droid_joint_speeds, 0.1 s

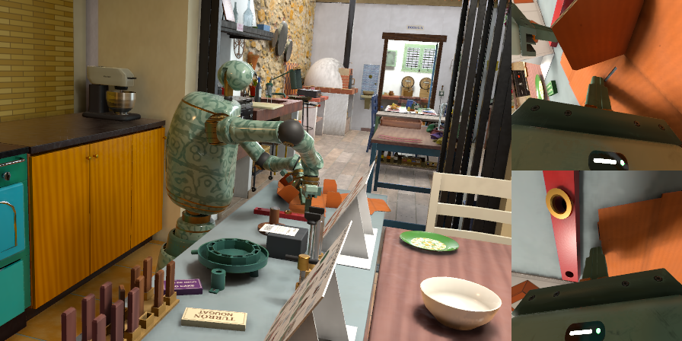R joints 114 38 -125 111 -116 80 -134, 465 -211 793, -2 -12 -99, -4 99 -12, 0. L joints 50 26 -59 107 78 -66 97, 464 -45 796, 14 -74 -66, -25 61 -75, 0. Torso joints 231. Base. Camera 228 -2148 1372, 1 98 -21, 100 1 7

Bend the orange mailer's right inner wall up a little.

[0.09, 0.16, -0.04, 0.46, -0.59, -0.19, 0.57, 1.00, 0.00, 0.01, 0.00, 0.00, 0.01, 0.01, -0.01, 1.00, 0.001, 0.000, 0.000, 0.00]
